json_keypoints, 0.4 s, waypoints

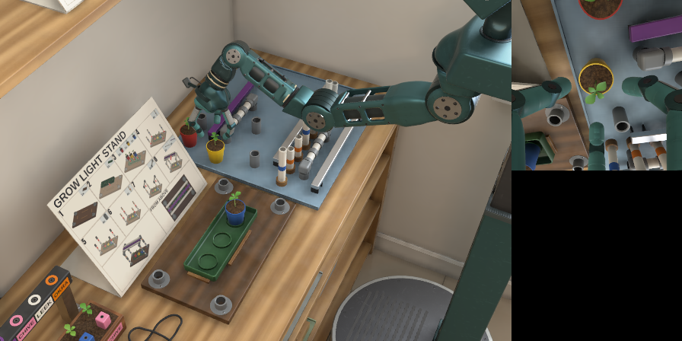R 675 62 126, 0 0 -100, -63 -77 0, 62, tips 0 -39 153, 34 20 153, -34 20 153. Base. Camera -64 1197 1327, 33 -62 -71, -88 -47 0
{"arm": {"points": [674.5, 62.2, 245.8, 700.4, 94.0, 125.9, 648.6, 30.9, 125.7], "thumb": [0.0, -39.3, 152.6], "index": [33.8, 19.5, 152.6], "middle": [-33.8, 19.5, 152.7]}, "base": [0.0, 0.0, 0.000]}

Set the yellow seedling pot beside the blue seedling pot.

{"arm": {"points": [675.2, 63.8, 177.4, 701.1, 95.5, 57.5, 649.5, 32.6, 57.4], "thumb": [0.0, -39.8, 152.5], "index": [33.8, 19.1, 152.6], "middle": [-33.4, 19.9, 152.7]}}
